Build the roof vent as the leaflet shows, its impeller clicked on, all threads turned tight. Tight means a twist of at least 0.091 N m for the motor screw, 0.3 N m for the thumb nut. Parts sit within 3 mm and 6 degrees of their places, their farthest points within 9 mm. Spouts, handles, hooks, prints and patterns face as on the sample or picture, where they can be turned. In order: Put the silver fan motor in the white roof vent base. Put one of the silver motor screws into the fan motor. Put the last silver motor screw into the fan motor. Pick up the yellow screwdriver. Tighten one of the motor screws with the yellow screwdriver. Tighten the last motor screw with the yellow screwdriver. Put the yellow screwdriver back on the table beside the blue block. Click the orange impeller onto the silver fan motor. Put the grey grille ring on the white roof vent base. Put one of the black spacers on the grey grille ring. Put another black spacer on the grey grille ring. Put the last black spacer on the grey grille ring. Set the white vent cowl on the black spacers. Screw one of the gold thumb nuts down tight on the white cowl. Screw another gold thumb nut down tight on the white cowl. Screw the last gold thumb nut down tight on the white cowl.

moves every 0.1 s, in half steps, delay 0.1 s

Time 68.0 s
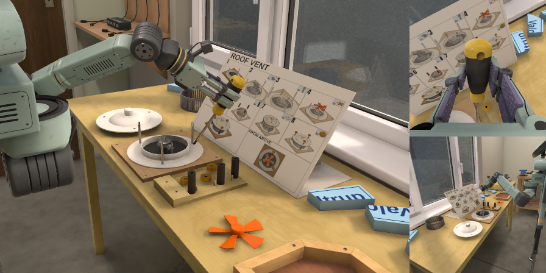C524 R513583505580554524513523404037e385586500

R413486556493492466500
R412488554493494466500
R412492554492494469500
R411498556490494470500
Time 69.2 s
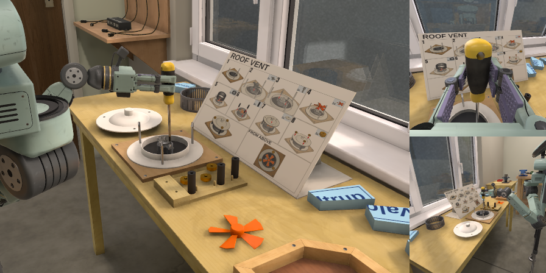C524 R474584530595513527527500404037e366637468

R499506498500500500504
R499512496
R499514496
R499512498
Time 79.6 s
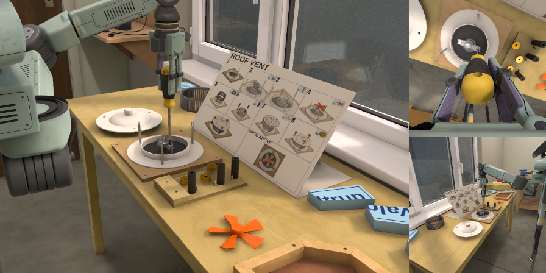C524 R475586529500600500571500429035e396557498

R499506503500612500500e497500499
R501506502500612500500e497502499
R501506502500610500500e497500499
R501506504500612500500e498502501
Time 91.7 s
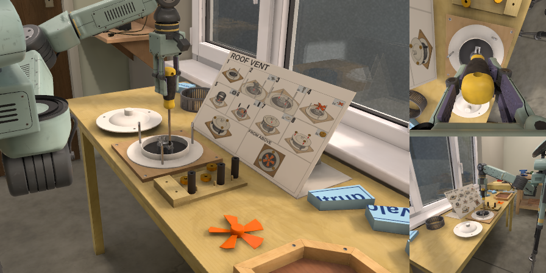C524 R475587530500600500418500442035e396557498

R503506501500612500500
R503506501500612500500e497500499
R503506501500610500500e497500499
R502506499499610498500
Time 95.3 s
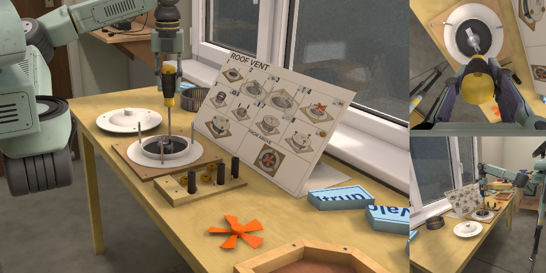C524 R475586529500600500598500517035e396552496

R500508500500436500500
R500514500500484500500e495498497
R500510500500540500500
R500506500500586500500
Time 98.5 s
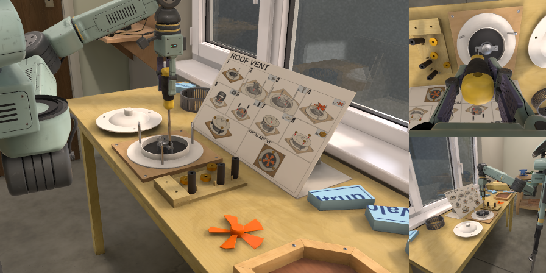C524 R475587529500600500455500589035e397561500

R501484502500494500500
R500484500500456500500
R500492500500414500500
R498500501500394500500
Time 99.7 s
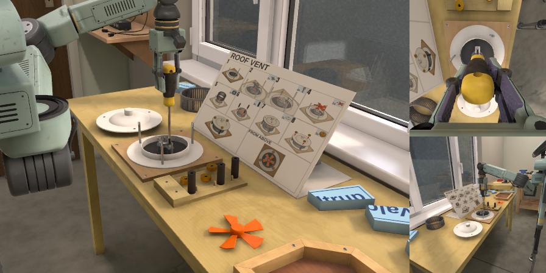C524 R475585530500600500421500439035e396553496

R499500498500392500500e497498497
R499500498500390500500e498500501
R499502498500392500500e498502501
R499500498500390500500e501502502
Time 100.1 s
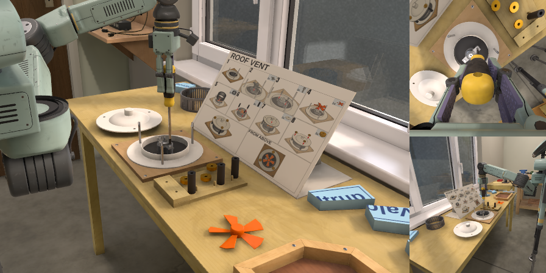C524 R475585529500600500490500400035e395553496

R499500498500390500500e500500500
R502500499500390500500e502498499
R502500499500390500500e503500501
R502500499500390500500e503500501
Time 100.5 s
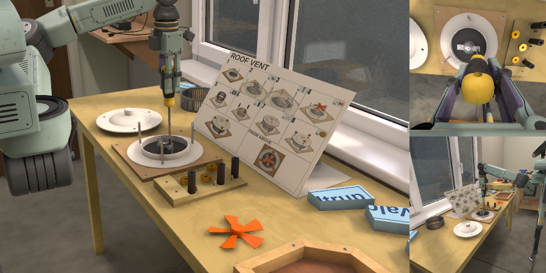C524 R475586529500600500566500425035e395553496

R501500497500390500500e500498500
R501500497500392500500e503500501
R502500499500390500500e503502501
R501502502500392500500e503502501
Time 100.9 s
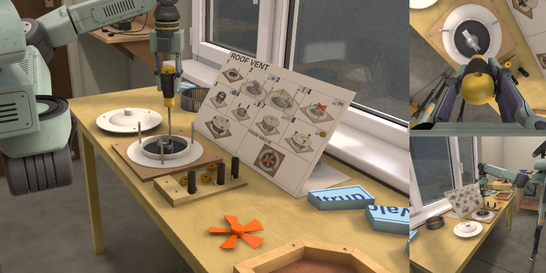C524 R475586529500600500600500498035e395553496

R501502502500396500500e502498499
R500508500500434500500
R500514500500486500500
R500510500500542500500e497506503
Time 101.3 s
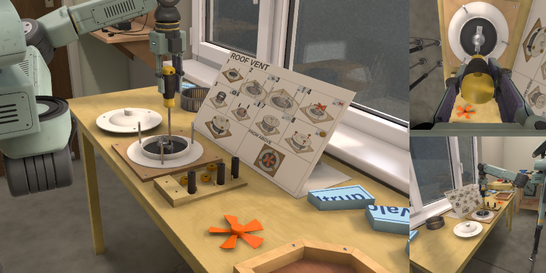C524 R475587529500600500579500561035e395553496

R500506500500586500500e501516508
R498506501498606501500
R498506501498612501500
R498506501500612500500e497508503
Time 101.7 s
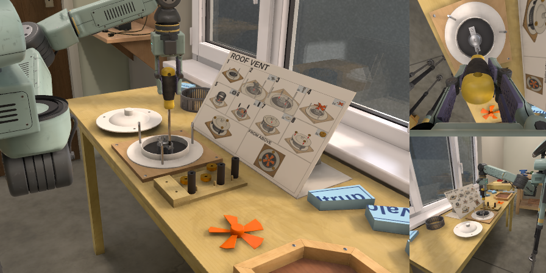C524 R475587529500600500599500515035e396556497

R498506501500610500500
R499506503498610501500e497500499
R499506503498614501500e497502499
R499506503500610500500e494496496
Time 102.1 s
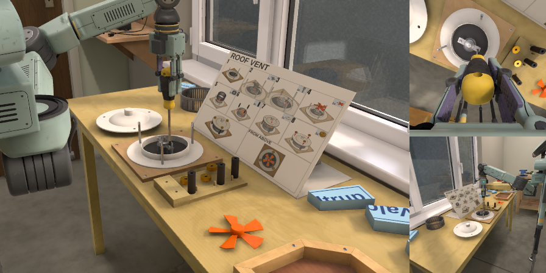C524 R475587529500600500577500437035e396557498

R499506503500610500500e498502501
R499506504498610501500e498502501
R501506504498610501500e500502500
R501506502500612500500e499508503
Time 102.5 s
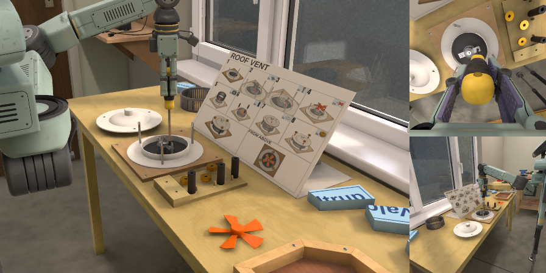C524 R474587529500600500507500400035e395557498

R501506502500614500500e497502499
R501506502500612500500
R501506502500612500500e497500499
R501506502500612500500e498502501
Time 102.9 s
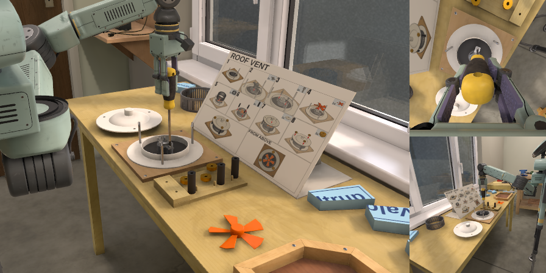C524 R475587530500600500440500420035e396557498

R501506502500612500500e498500501
R503506501500614500500e500500500
R503506501500610500500e501506502
R503506501500612500500e500502500
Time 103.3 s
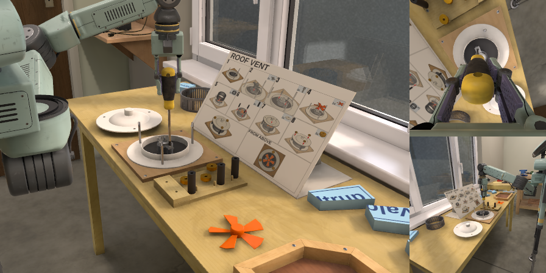C524 R475587530500600500400500501035e396557498

R503506501497614499500
R502506499499612498500
R502506499499604498500e502526512
R502506499500566500500
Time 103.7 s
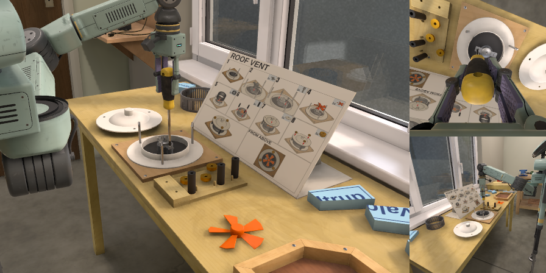C524 R475587530500600500425500566035e397559499

R500506500499524498500
hold
hold
R503494501
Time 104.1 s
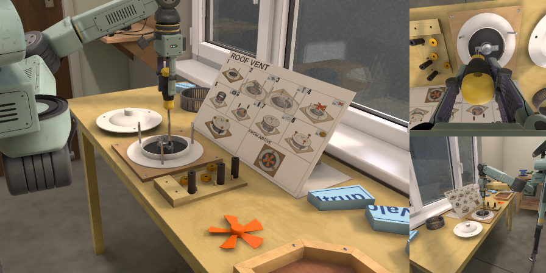C524 R475587529500600500456500590035e397561500

R503484501500494500500
R500484500500456500500
R498492501500414500500
R498500501500396500500
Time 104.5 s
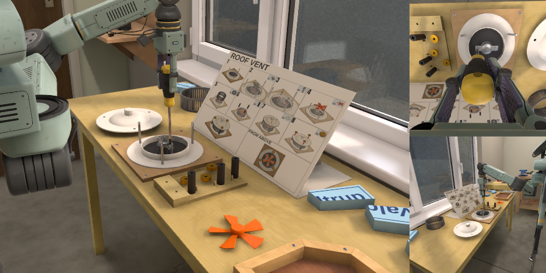C524 R475585530500600500444500583035e397559499

R498500501500390500500
R498500501500392500500
R498500501500392500500e495488491
R498500501500390500500e497502499
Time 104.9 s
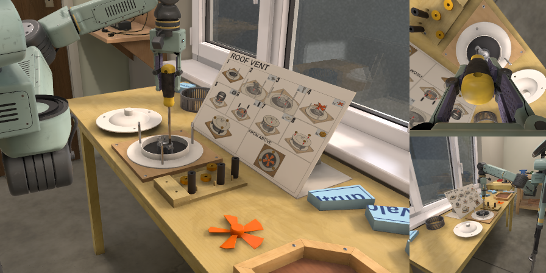C524 R475585530500600500402500518035e396553496

R498500501500392500500e497502499
R500500500500392500500e497500499
R499500498500392500500e498502501
R499500498500390500500e498504501
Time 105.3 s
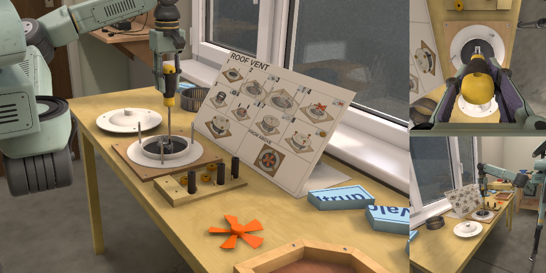C524 R475586530500600500414500449035e396553496

R499500498500392500500e497498497
R499500498500390500500e497496497
R499500498500392500500e498500501
R499502498500390500500e498502501
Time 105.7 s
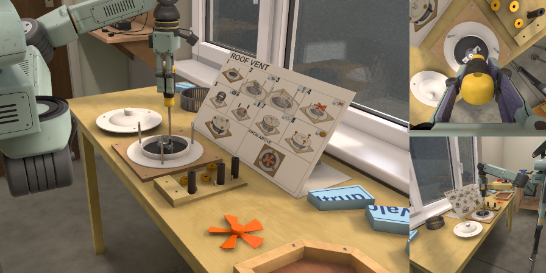C524 R474586529500600500489500401035e395553496

R502500499500392500500e501502502
R502500499500392500500e501502502
R501500497500390500500e500500500
R499500498500390500500e500500500
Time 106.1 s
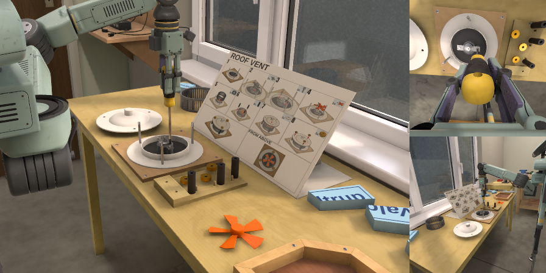C524 R475586529500600500557500418035e395553496

R500500500500392500500e503502501
R502500499500392500500e503502501
R502500499500392500500e502498499
R502500499500392500500e502496499
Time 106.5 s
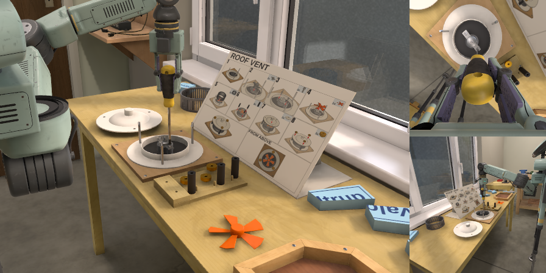C524 R475586529500600500600500497035e395553496

R500502500500400500500e502496499
R500508500500436500500
R500514500500484500500
R500512500500542500500e499506503
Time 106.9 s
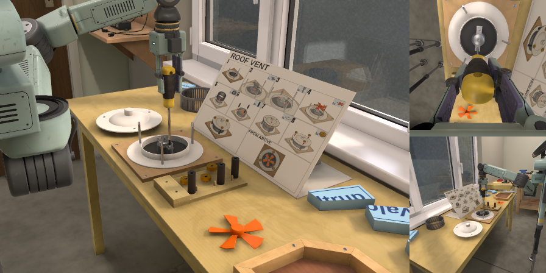C524 R475587529500600500580500560035e395553496

R500506500500586500500
R498506501498606501500
R499506503498610501500
R498506501500610500500e497508503
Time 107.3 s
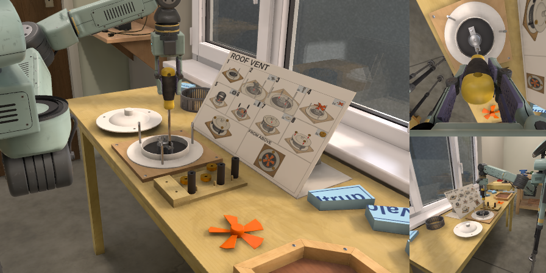C524 R475588529500600500599500513035e396556497

R498506501500610500500
R499506503500610500500e497500499
R499506504498612501500e497502499
R499506503500610500500e497500499
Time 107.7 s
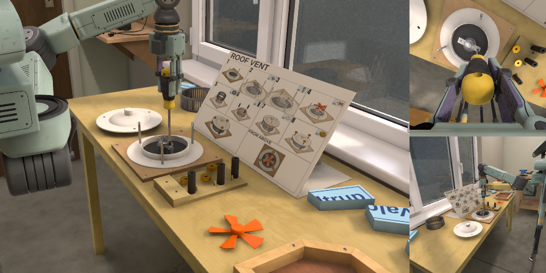C524 R475588529500600500577500436035e396557498

R499506503500612500500e496506501
R499506503500610500500e499508503
R501506504498610501500e497500499
R501506504498612501500
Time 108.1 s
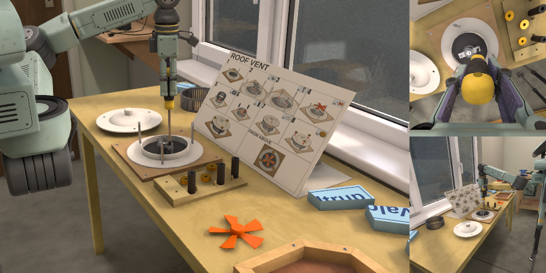C524 R474588529500600500506500400035e395557498

R501506502500612500500e497500499
R501506502499610498500
R501506502500610500500e497500499
R503506501500612500500e500498500
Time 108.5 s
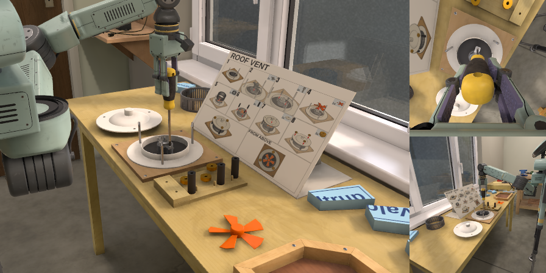C524 R475588529500600500439500421035e396558498

R503506501500614500500e499506503
R503506501500612500500e500500500
R501506502498610501500
R501506502499610498500e497500499
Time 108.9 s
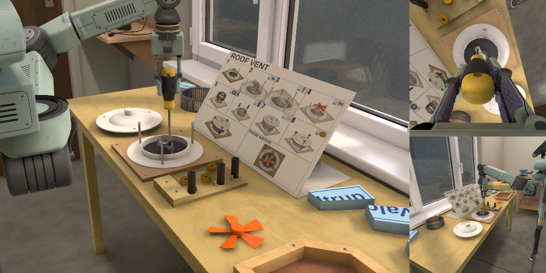C524 R475588530500600500400500501035e396557498

R502506499499610498500e497500499
R502506499500610500500
R502506499500604500500
R500506500497568499500
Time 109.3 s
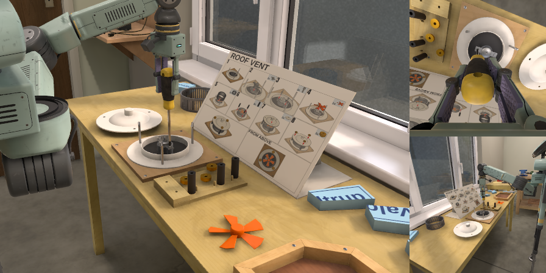C524 R475588530500600501432499574035e396558499

R500506500
hold
hold
R502494499
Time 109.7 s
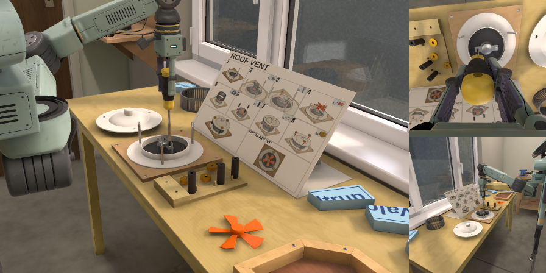C524 R475588530500600500456500590035e397561500

R502484499500494500500
R500484500500456500500
R498492501500414500500
R499500503500394500500e491468484
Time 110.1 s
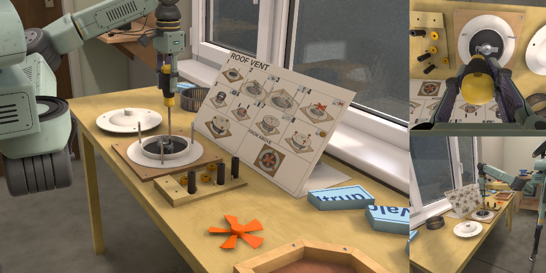C524 R475585530500600500438500578035e398559499

R499500503500390500500
R498500501500390500500e494478487
R498500501500390500500e496494495
R498500501500392500500e497500499
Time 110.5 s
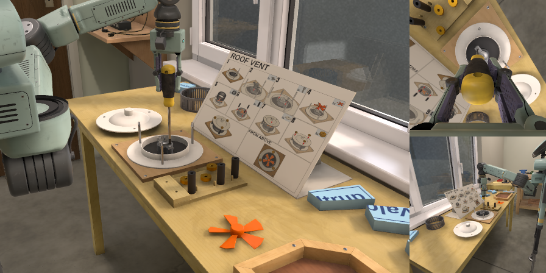C524 R475586530500600500400500507035e396553496

R497500499500390500500e496502499
R497500499500390500500e498502501
R499500498500392500500e498504501
R500500500500390500500e497500499
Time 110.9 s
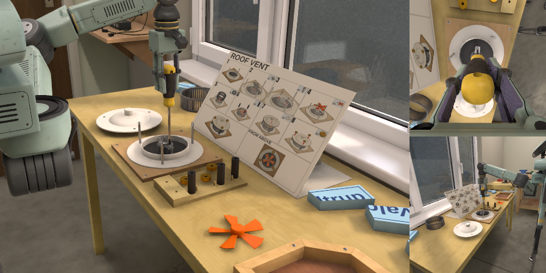C524 R474586530500600500426500433035e396553496

R499500498500390500500e497498499
R499500498500390500500e498502501
R499500498500390500500e498504501
R501500497500390500500e499496498
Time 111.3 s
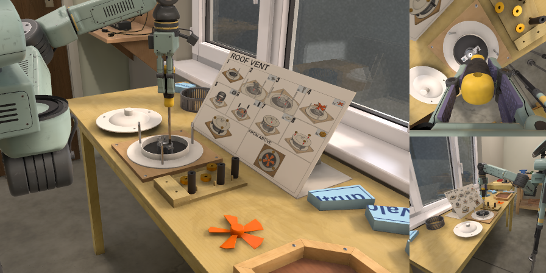C524 R474586529500600500499500400035e395553496

R501500497500390500500e499496498
R500500500500392500500e500500500
R500502500500392500500e501502502
R502500499500390500500e503500501
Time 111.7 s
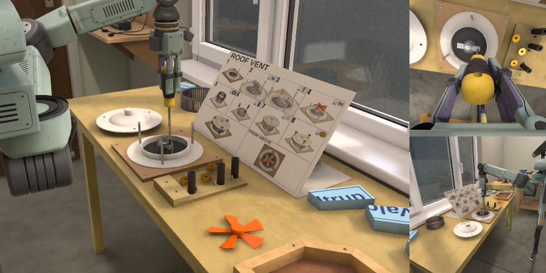C524 R475586529500600500573500431035e395553496

R501500497500392500500e502498499
R502500499500390500500e502500499
R502500499500392500500e503502501
R502500499500392500500e503502503
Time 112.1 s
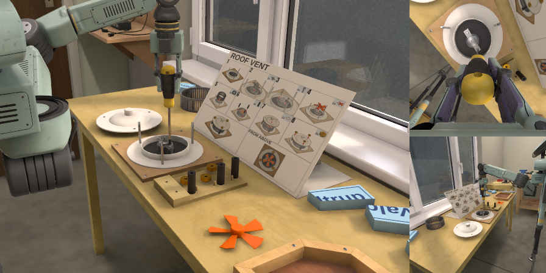C524 R475586529500600500600500507035e395553496

R500502500500400500500
R500508500500436500500
R500514500500482500500
R500512500500534500500
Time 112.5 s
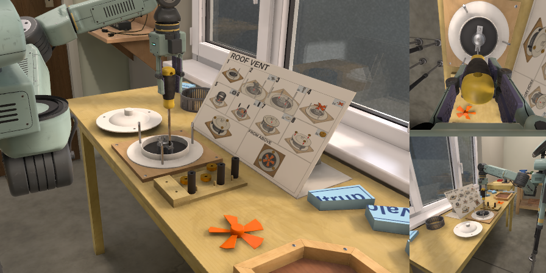C524 R475587529500600500580500560035e395552495

R498506501500572500500
R499506503498590501500
R499506503498594501500
R498506501500592500500
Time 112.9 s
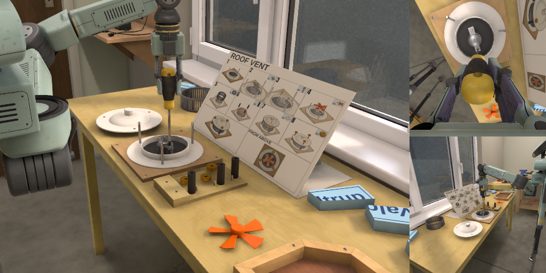C524 R475588529500600500599500513035e395555497

R498506501500594500500e495500497
R499506503500592500500
R499506503500588500500
R501506502500558500500
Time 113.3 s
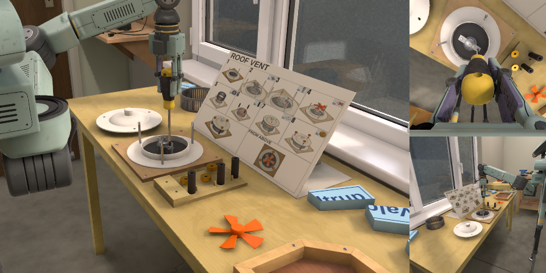C524 R475588529500600500589500455035e396557498

hold
hold
hold
R499506503499546498500e493486492
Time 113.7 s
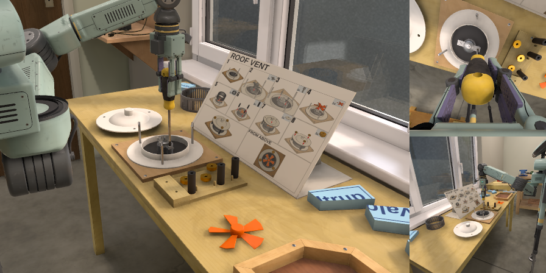C524 R475588529500600500576500435035e396559499

R499506503499592498500
R501506502500610500500e495498497
R501506502500604500500e500498500
R501506502500566500500
